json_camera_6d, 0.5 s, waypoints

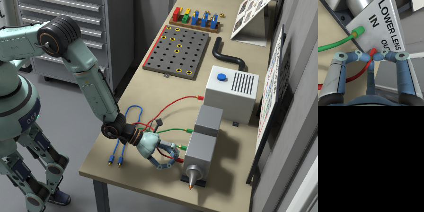R 60 190 1248, 86 49 12, -3 30 -95, 7, tips 0 -11 131, 12 7 132, -9 5 132. Base. Camera 1053, 4 -72 -69
{"arm": {"position": [0.060, 0.190, 1.248], "rotation": [0.506, -0.819, -0.271, -0.032, 0.296, -0.955], "gripper": 0.007, "thumb": [0.000, -0.011, 0.131], "index": [0.012, 0.007, 0.132], "middle": [-0.009, 0.005, 0.132]}, "base": [0.000, 0.000, 0.000]}

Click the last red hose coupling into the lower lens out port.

{"arm": {"position": [0.060, 0.191, 1.248], "rotation": [0.508, -0.818, -0.270, -0.030, 0.296, -0.955], "gripper": 0.000, "thumb": [0.000, 0.002, 0.124], "index": [-0.003, -0.002, 0.120], "middle": [0.007, -0.004, 0.119]}, "base": [0.000, 0.000, 0.000]}
